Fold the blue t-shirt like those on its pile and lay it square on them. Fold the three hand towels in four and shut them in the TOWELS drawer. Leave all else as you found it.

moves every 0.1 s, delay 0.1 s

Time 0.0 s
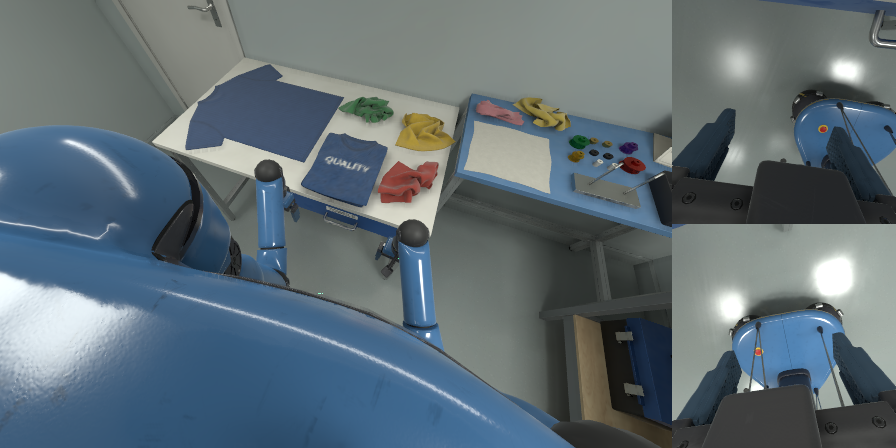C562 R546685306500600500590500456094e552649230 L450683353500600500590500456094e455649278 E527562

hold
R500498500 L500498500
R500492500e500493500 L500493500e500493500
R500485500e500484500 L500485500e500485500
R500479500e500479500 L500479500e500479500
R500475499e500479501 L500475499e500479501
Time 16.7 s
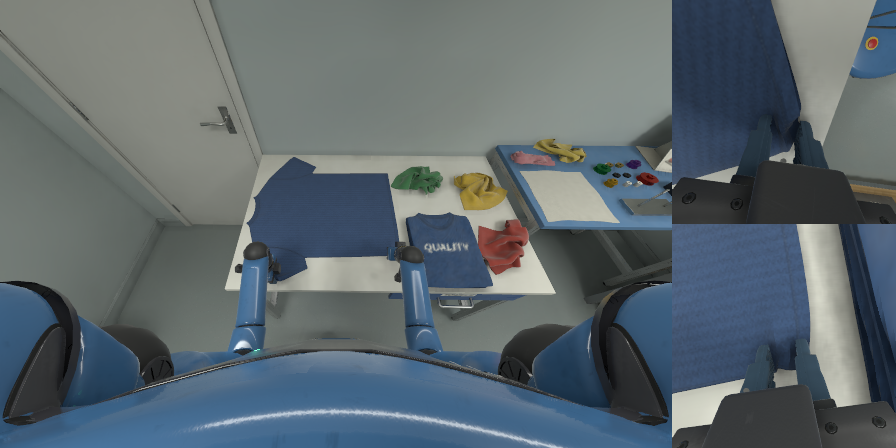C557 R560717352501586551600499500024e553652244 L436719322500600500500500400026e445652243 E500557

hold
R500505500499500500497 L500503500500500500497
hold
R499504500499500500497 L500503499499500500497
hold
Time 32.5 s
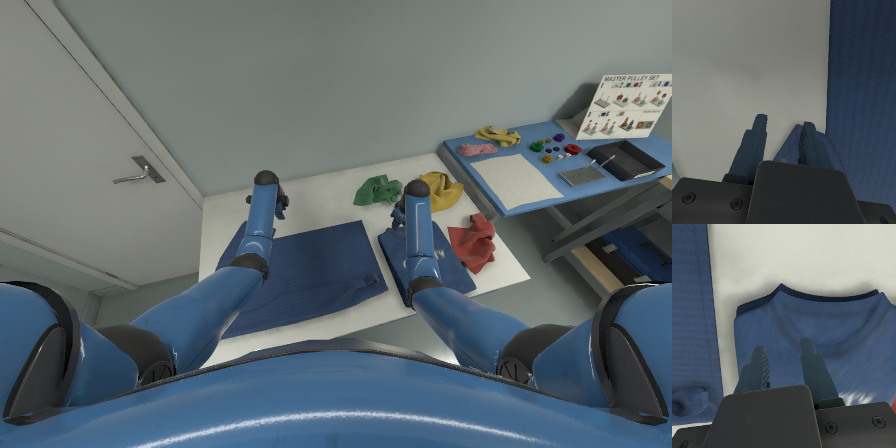C557 R562692368500600508587496549033e556641284 L440694384500599514500514401034e443633296 E500557

R496498501500496500500 L495498499500499500500
R495498502500495500500 L494498499499499500500
R495498502500495500505 L494498500499499500500
R494498503499494500500 L493498500499499500500
R493498504499493499500 L492498500499498500500
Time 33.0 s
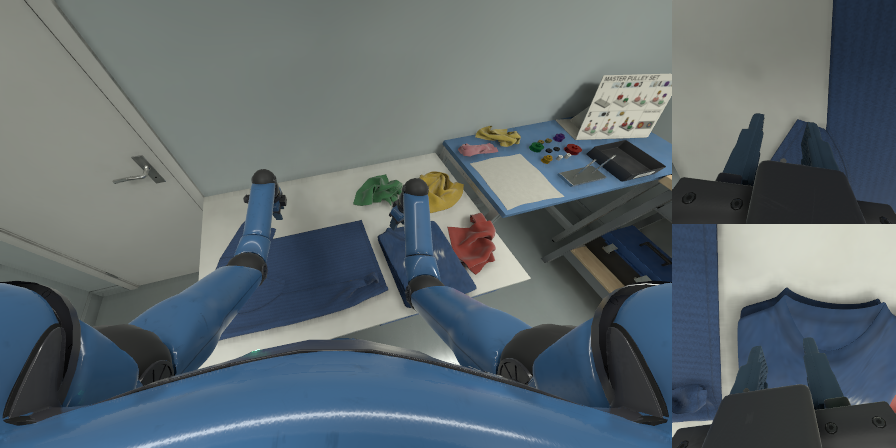C557 R560691369500600508584496555038e555641285 L438693384500599513501513401040e442633296 E500557

R492498504500491499500 L490497500
R492498504500491500500 L489496500499498500500
R490497505499490500503 L488496500499498500500
R489496506499488499500 L486496500499498500500
R488496506500487499494 L485496500499497500500
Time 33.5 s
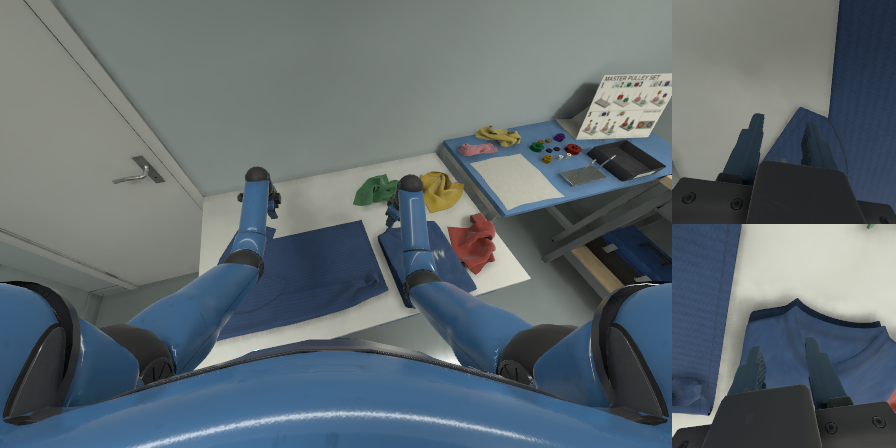C557 R555690372499600507573496568041e554639288 L432692384499599512504512401040e440632297 E500557

R487496507499486500500 L484495500498497499500
R486495508499485500500 L483494500498497499500
R485495508499484499504 L481494500499497500500
R485496508500483499500 L480495500498496500500
R484495508500483500500 L480494500498496500500
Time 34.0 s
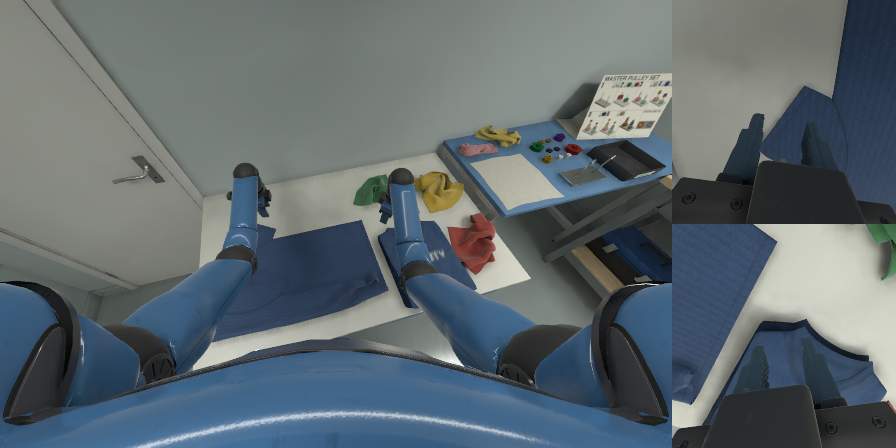C557 R548688376499600505552496585035e551636293 L423689384500600509510509401040e436630299 E500557

R484495508499483500500 L480494500498497500500
R485495508499483499500 L480495500498497500500
R485495508499484499500 L481494501499496500500
R485495508499484500500 L482494500498496500500
R486495508499485500500 L482494500498497500500
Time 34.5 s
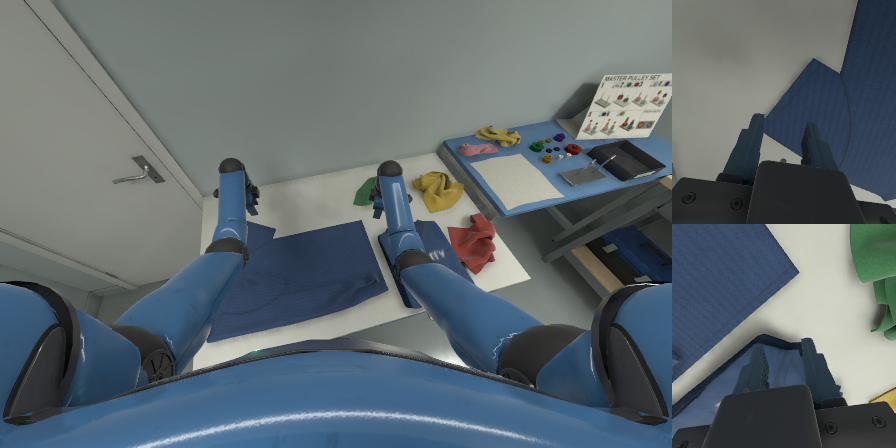C557 R539685380499600503522498598035e547631299 L412687384500600505517505402040e431626303 E500557

R487496507499486499500 L483495500499497500500
R488496507500487499500 L485495500499497500500
R488497506500488500500 L486495500499498500500
R490497505500489500500 L488496500499498500500
R491497504500490500500 L489496500499498500500
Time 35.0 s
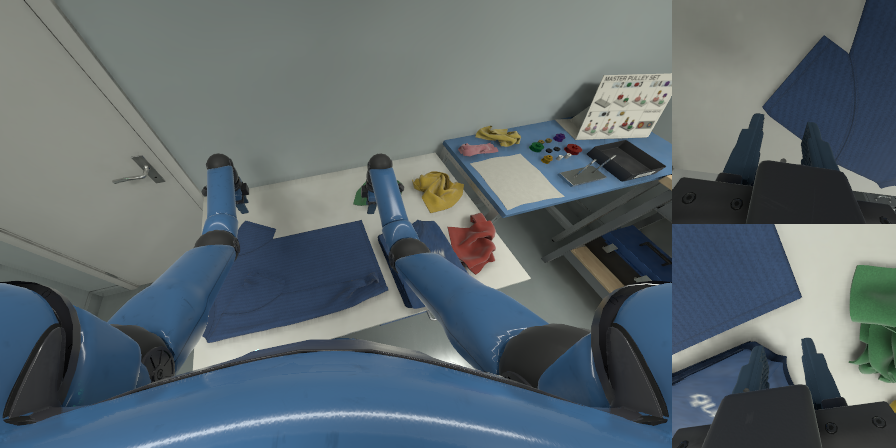C557 R532683384499600501495499600035e544626304 L403684384500600503522502403040e426621306 E500557

R492497504499491500500 L490496500499498500500
R493497504499492500500 L491497499499498500500
R494497503500494500500 L492498500
R495498502500495500500 L494498500499499500500
R496499502500495499500 L495498500
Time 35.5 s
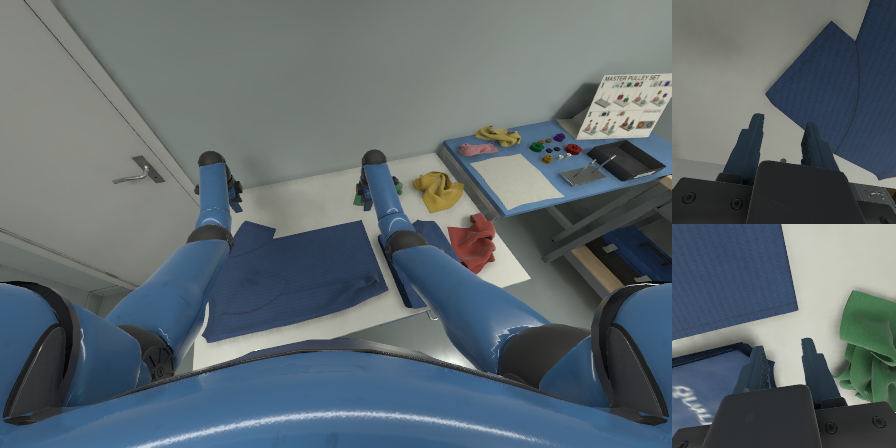C557 R528682386499600500479500598035e542623307 L398682384500600501526501403040e423618307 E500557

R497499502500495499500 L495498500500499500500
R498499501
L499499500
hold
hold
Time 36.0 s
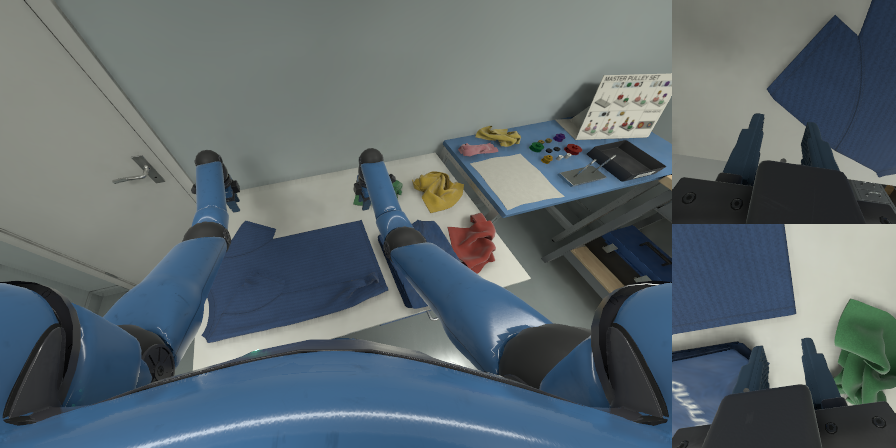C557 R526682387500600500473500596035e540621309 L396682384500600500527500404040e422617308 E500557

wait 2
R500501500 L500501500
R500507500e500507500 L500507499e500507500
R500514500e500516500 L500514499e500515500
R500521500e500521500 L500521500e500520501
R500525500e500521500 L500525501e500519501
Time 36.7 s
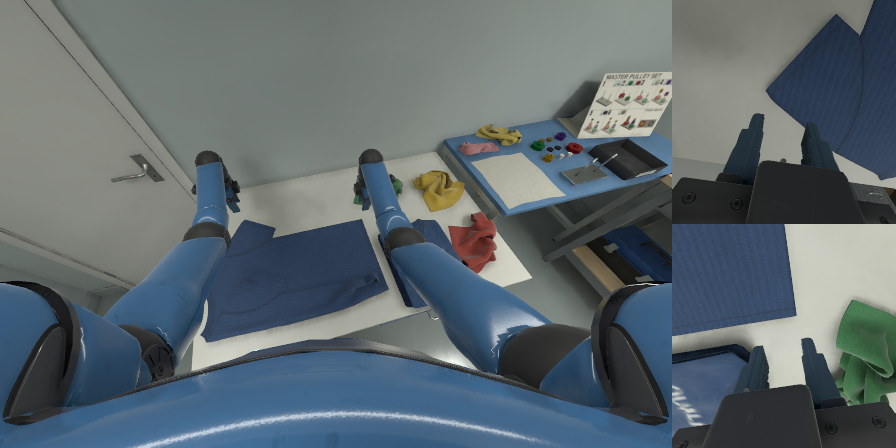C557 R526682387500600500473500596035e540621309 L396682384500600500527500404040e422617309 E500557

R500525500e500520500 L500525500e500519501
R500521500e500520500 L500521499e500519500
R500518500e500520500 L500518499e500520500
R500517499e500521500 L500517499e500520500
R500518499e500520500 L501518500e500519501
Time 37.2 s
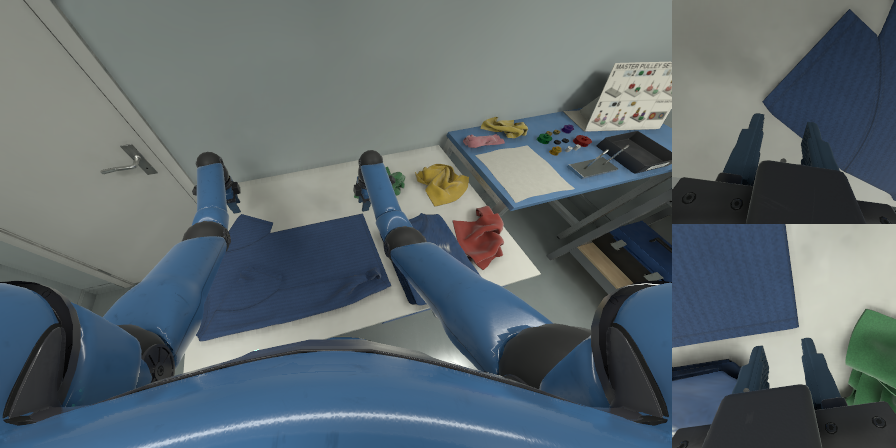C557 R526684387500600500473500596035e540621309 L396684384500600500527500404040e422617308 E500557

R500519500e500520500 L501519500e500519501
R500519500e500520500 L500519500e500520500
R500516500e500520500 L500517500e500520500
R500511500e501518500 L500511499e500518500
Le500510500
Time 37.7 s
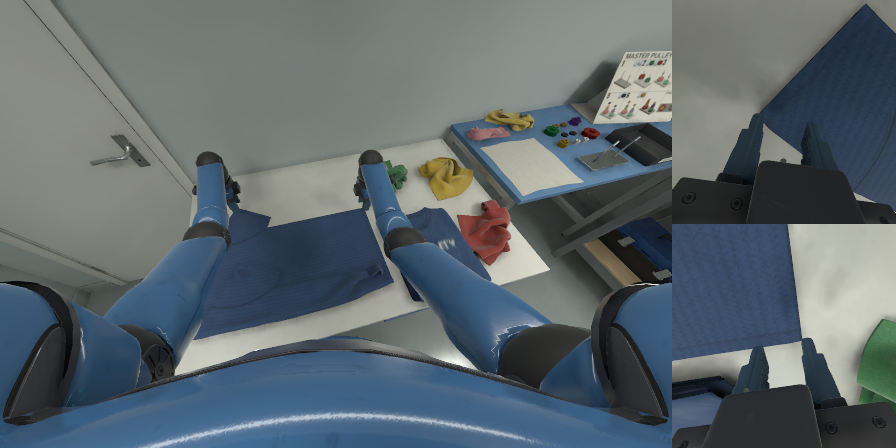C557 R526683387500600500473500596035e540621308 L396683384500600500527500404040e422617308 E500557

hold
hold
hold
hold
R500503499 L499503500
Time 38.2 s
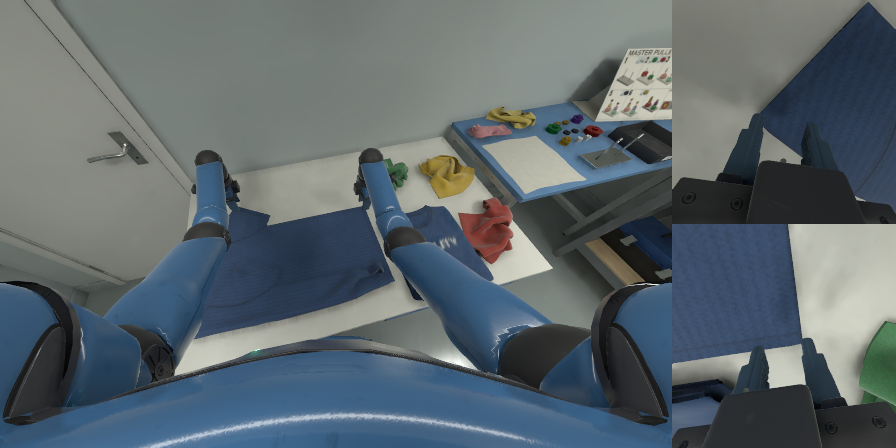C557 R526682387500600500473500596035e540621309 L396682384500600500527500404040e422617308 E500557

R500506498 L499506499
R500510497 L498509498
R500512497500500501500 L498512498
R501513497 L497513498
R501513497 L497513498
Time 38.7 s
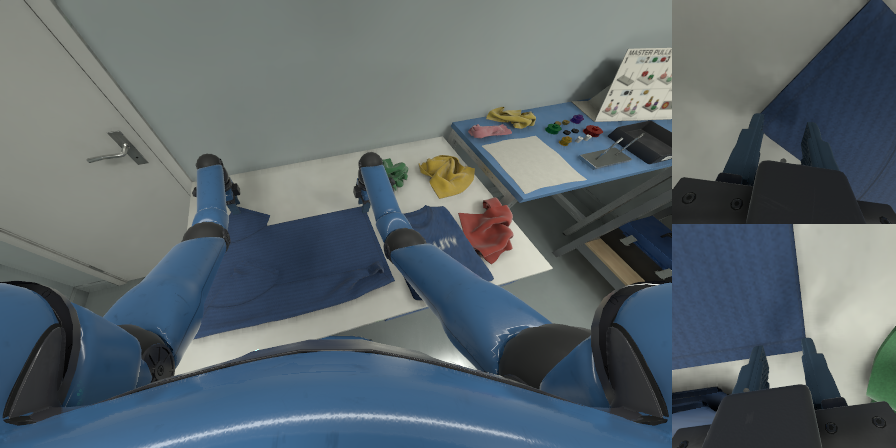C557 R526686386500600500473500596035e541622308 L395686383500600500527500404040e421617308 E500557

R500511498 L498510498
R500507498 L499507498
R500503499
hold
hold
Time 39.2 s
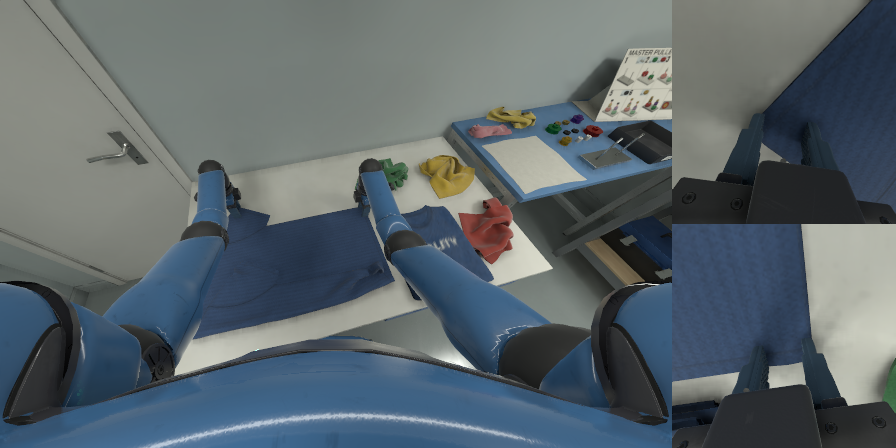C557 R526691385500600500473500596035e541623307 L394691382500600500527500404040e421616308 E500557

L500500500499500500500
hold
hold
hold
L500500499
R500501499 L500502499
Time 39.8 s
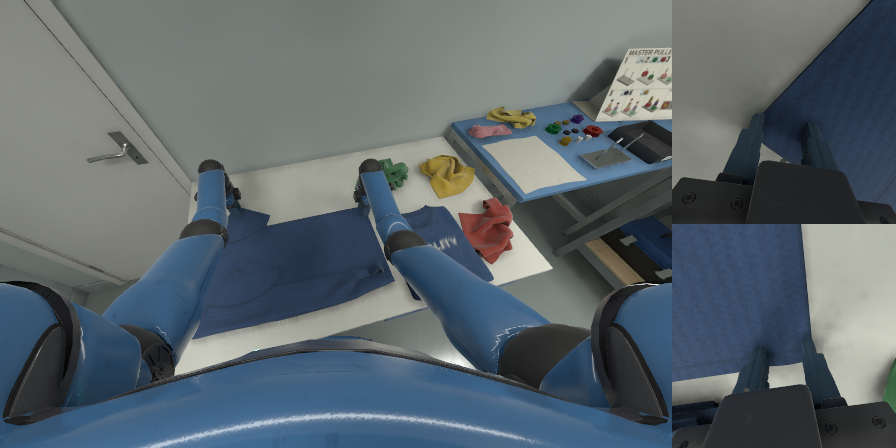C557 R526691385500600500473500596035e541623307 L394691383500600499527499404040e421615309 E500557

R500502499 L500504500
R500502500 L500504500
R500503500
hold
R500503500
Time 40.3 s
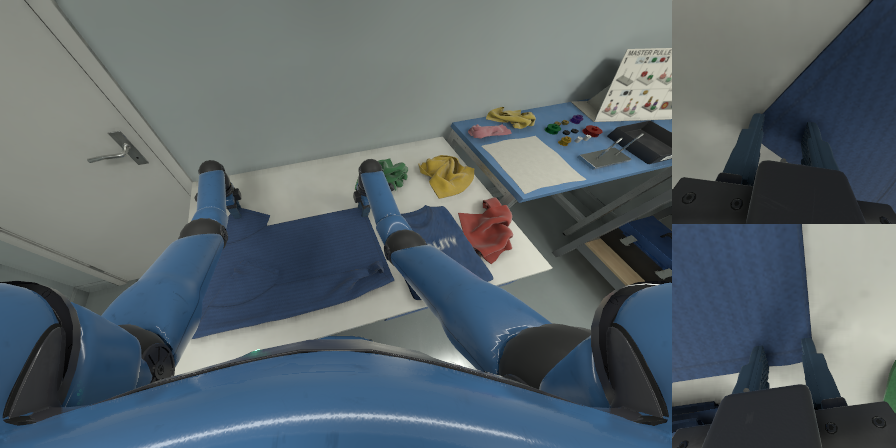C557 R526691386500600500473500596035e541623308 L394691383500600500527500404040e420615310 E500557

R500504500
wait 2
R500504500500500500497 L500503500500500500497
hold
R500503500 L500504500
R500503500500500500508 L500504500499500500497
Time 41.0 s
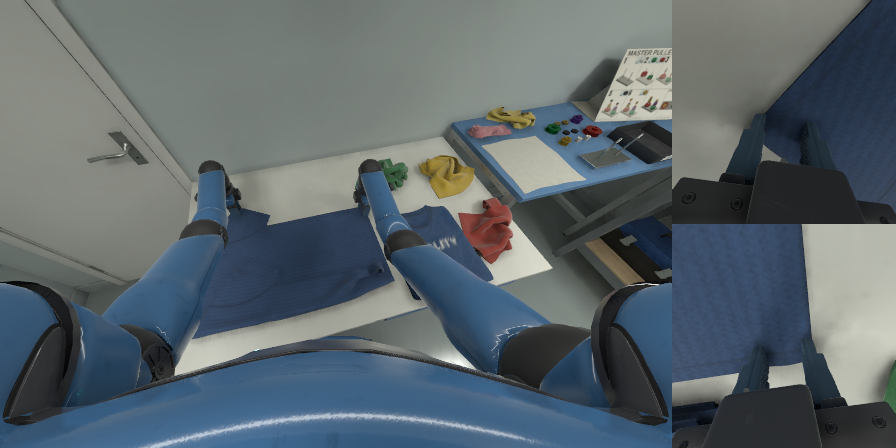C557 R526691386500600500473500596033e541623308 L394691383500600500527500404037e420615310 E500557

R500504500500500500497
L500504500500500500497
R500503500
R500503500500500500508 L500504499499500500497
R500504500500500500497
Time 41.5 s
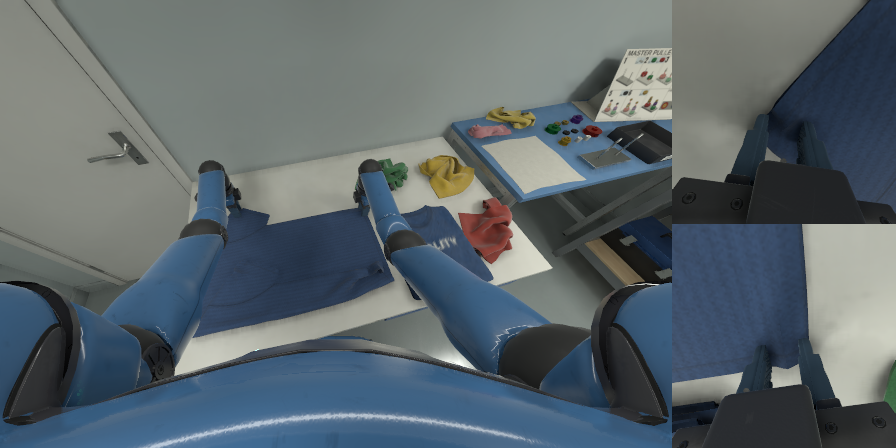C557 R526691386500600500473500596030e541623308 L394691383500600500527500404029e420615310 E500557

L500504500500500500497
hold
L500504499499500500497
R500503500500500501497
L500504500500500500497
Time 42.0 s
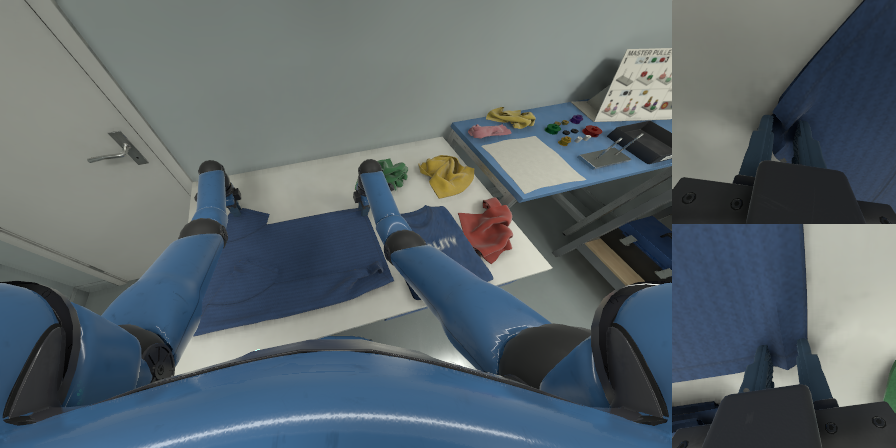C557 R526691386500600500473500596024e540623308 L394691383500600500527500404023e420615310 E500557

R500504500499500500497
L500504499499500500497
R500503500500500500497
L500504500500500500497
R500504501500500500497
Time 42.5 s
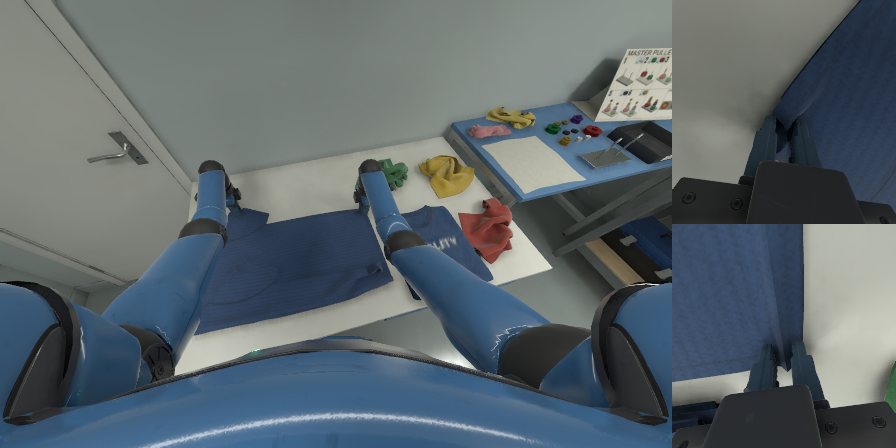C557 R526691386500600500473500596018e541623308 L394691383500600500527500404015e420615310 E500557

L500503499499500500497
R500504500500500500497
L500504500500500500497
R500503500500500500497
R500504500 L500503500499500500497
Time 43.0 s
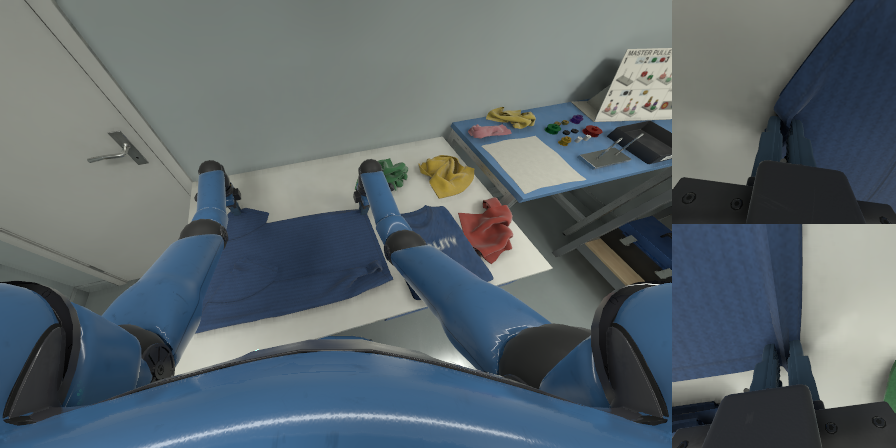C557 R526691386500600500473500596010e541623308 L394691383500600500527500404009e420615310 E500557

R500504500500500500497
L500504500
hold
hold
R500505500
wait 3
R500504500
hold
hold
R500502500500499501497 L500497499502500500497
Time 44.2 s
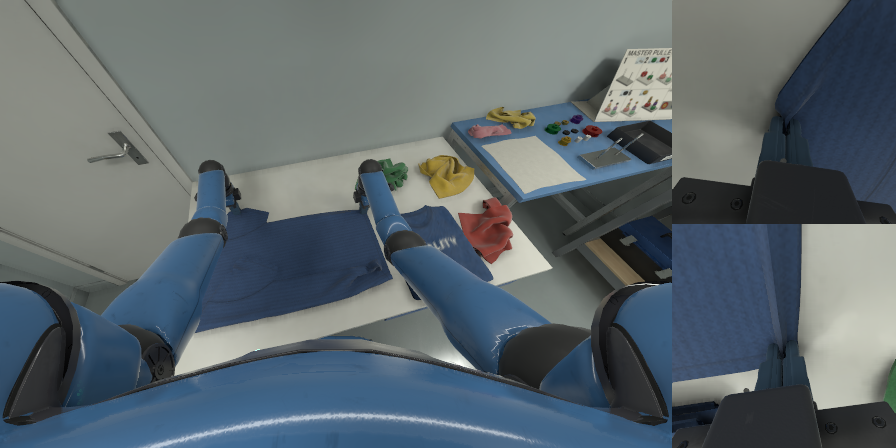C557 R526691386500600501473499596005e541623308 L394691383500600500527500404005e420615310 E500557

R500500500 L501491499504500501500
R500498499501500501500 L501486499505500502500
R500496499502500501500 L501483497506500502500
R501495499503500501500 L501481495506500501500
R501494498503500501500 L502480493506500501500
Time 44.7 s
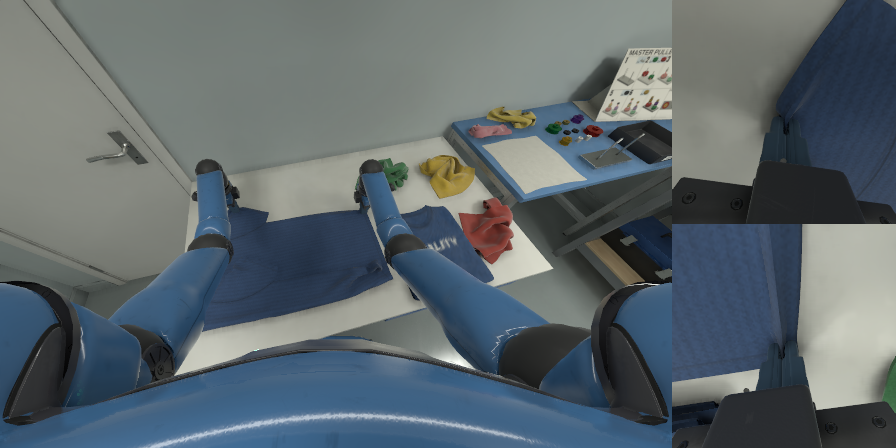C557 R526690385499600502472498596004e541625305 L394686382498600507527507404004e423624302 E500557

R501493497503500501504 L502478491507500502504
R501492497503501501500 L503478488508500502500
R501492496503501501500 L504476484508500502500
R502492495504500501500 L505474480509500503500
R502492494504500501500 L507474476510500503500
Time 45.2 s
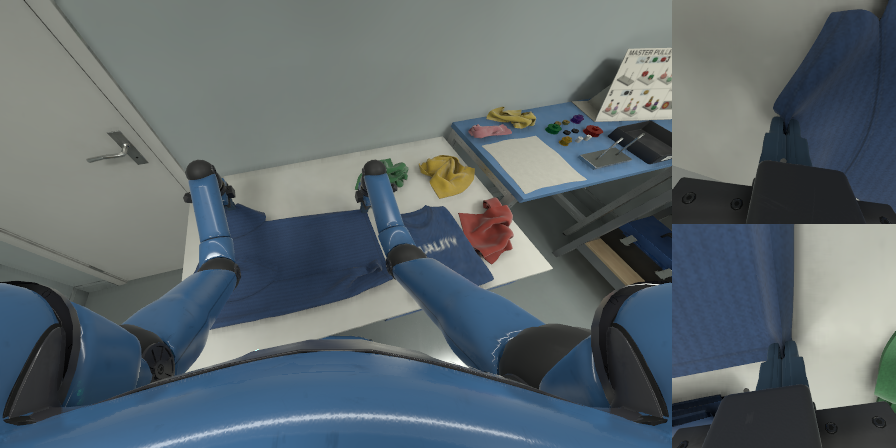C557 R527686384497600508473492596004e543630300 L396673376494598521526522406004e426634291 E500557

R502491493504500501500 L508474471511500503500
R503492492505500501500 L509476465512500503500
R503493489505500501500 L511478460513500503500
R503493488505500501500 L512482456513500503500
R504494488505500501500 L513486453513500503500
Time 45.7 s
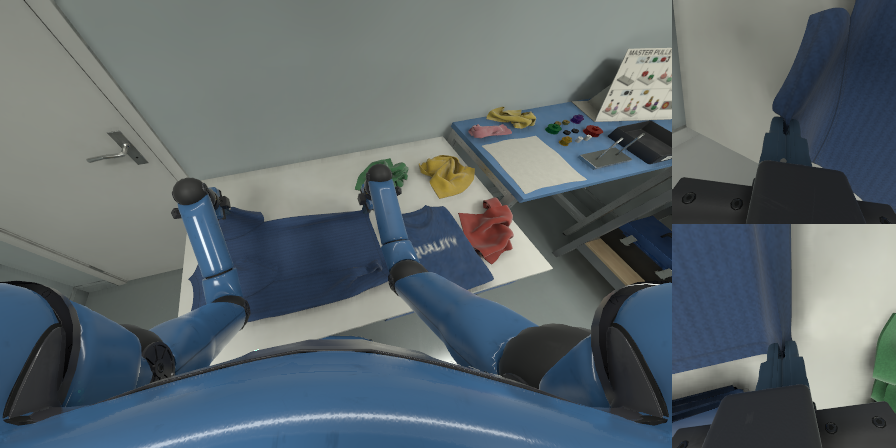C557 R528682379495599516473483595004e544636292 L401660359488590542524543413004e433646270 E500557

R504496487505500502500 L514491450510500503500
R504498487505500502500 L514496449506500502500
R504500488505500501500 L513503450
R503502489505500501500 L513509451499500500500
R503504489505500502500 L512514455497500499500
